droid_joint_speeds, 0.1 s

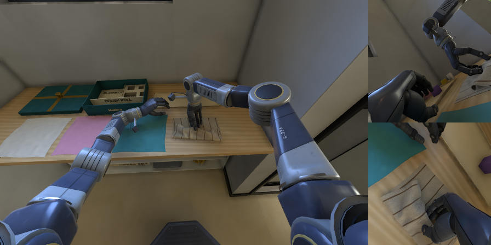R joints 2 89 -111 36 104 -82 23, 569 -81 868, -64 -17 -75, 75 8 -66, 19, tips 15 30 124, 21 64 125, 4 64 125, -13 65 121, -28 66 109. L joints 12 58 -34 12 130 -72 -113, 694 69 885, 35 -74 -58, -24 52 -82, 30, tips 15 -25 124, 21 -69 125, 4 -69 125, -12 -70 121, -28 -72 109. Torso joints 556. Base. Camera 114 -4 1416, 67 -4 -74, -5 -100 0

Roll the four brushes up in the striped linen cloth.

[0.22, 0.08, 0.01, 0.42, -0.07, 0.25, 0.32, 0.73, 0.000, -0.021, -0.002, 0.000, 0.009, 0.000, 0.000, 0.018, 0.000, 0.000, 0.014, 0.001, 0.000, 0.011, 0.000, 0.00, 0.00, 0.00, 0.00, 0.00, 0.00, 0.00, 0.69, 0.000, 0.000, 0.000, 0.000, 0.000, 0.000, 0.000, 0.000, 0.000, 0.000, 0.000, 0.000, 0.000, 0.000, 0.000, 0.000, 0.000, 0.000, 0.00]
